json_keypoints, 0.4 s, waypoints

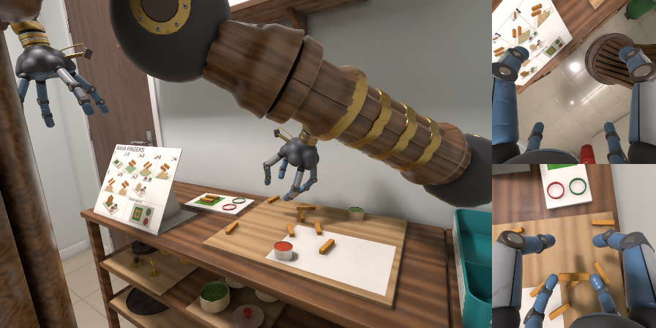R 664 -266 125, 20 45 -87, 39 -85 -35, 98, tips 0 -58 179, 58 0 179, 0 60 179, -60 0 179. L 367 280 404, 9 -16 -98, -25 -96 13, 195, tips 0 110 179, 110 0 179, 0 -110 179, -110 0 179. Camera -201 -402 411, 93 29 -23, 28 -96 -6
{"right": {"points": [639.9, -319.9, 229.1, 641.0, -215.8, 145.2, 686.9, -316.3, 104.0], "thumb": [0.0, -57.9, 179.0], "index": [57.6, 0.1, 178.9], "middle": [-0.4, 59.7, 178.7], "ring": [-60.2, 0.4, 178.7]}, "left": {"points": [355.9, 299.5, 522.1, 340.6, 176.8, 418.6, 393.8, 383.5, 389.8], "thumb": [0.0, 109.8, 178.8], "index": [109.8, 0.0, 178.8], "middle": [0.0, -109.8, 178.8], "ring": [-109.8, 0.0, 178.8]}}

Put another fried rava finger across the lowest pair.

{"right": {"points": [667.5, -225.3, 234.5, 669.2, -122.4, 150.4, 714.2, -219.4, 110.3], "thumb": [0.0, -58.2, 179.0], "index": [58.4, 0.1, 178.5], "middle": [-1.6, 56.4, 178.2], "ring": [-55.2, 1.4, 178.7]}, "left": {"points": [355.9, 299.2, 522.3, 340.7, 176.4, 418.9, 393.9, 383.1, 390.0]}}
